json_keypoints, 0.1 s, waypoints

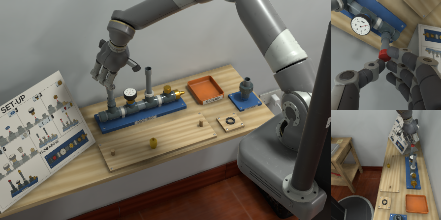R 754 189 208, 32 8 -95, -27 96 -1, 1, tips 0 -13 176, 30 10 178, 0 11 178, -30 12 178. Base. Camera -484 941 1395, 56 -46 -68, -64 -77 -1
{"arm": {"points": [715.9, 179.5, 321.0, 756.7, 179.1, 207.7, 751.1, 198.9, 207.5], "thumb": [0.0, -13.0, 175.7], "index": [30.3, 10.2, 178.1], "middle": [0.0, 10.9, 178.1], "ring": [-30.3, 12.2, 178.0]}, "base": [0.0, 0.0, 0.000]}

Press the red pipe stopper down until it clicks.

{"arm": {"points": [717.1, 179.1, 320.8, 757.3, 179.6, 207.3, 751.9, 199.0, 207.2], "thumb": [0.0, -10.9, 175.8], "index": [30.3, 7.8, 178.2], "middle": [0.0, 8.8, 178.3], "ring": [-30.3, 9.8, 178.0]}, "base": [0.1, 0.0, 0.001]}
